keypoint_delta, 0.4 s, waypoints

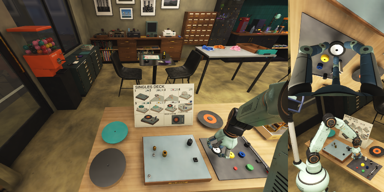R 401 615 318, 0 100 -1, 1 1 100, 45, tips 0 -28 146, 27 16 146, -28 17 146. Base. Camera 681, 0 61 79, 100 0 0

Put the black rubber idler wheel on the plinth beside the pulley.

R356467467500499514500500485t500505499i495497499m505497499 B500500500
